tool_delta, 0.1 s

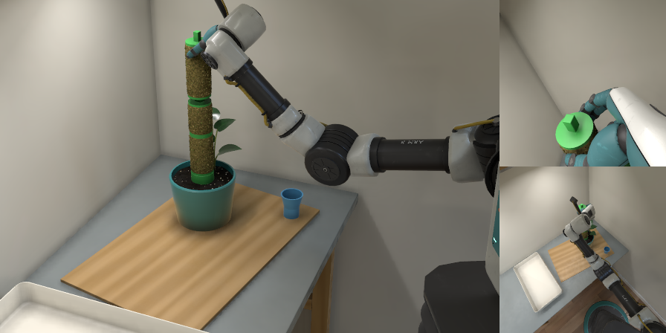R -112 548 1517, -71 60 36, 46 0 89, 47, tips 15 16 124, 24 77 125, 6 77 125, -10 43 56, -22 42 51. Base. Camera 1002, 0 49 87, 100 0 0

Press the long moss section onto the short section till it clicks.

R498500501500500500485t504540487i498479495m499480494r500500500l500500500 B500500500
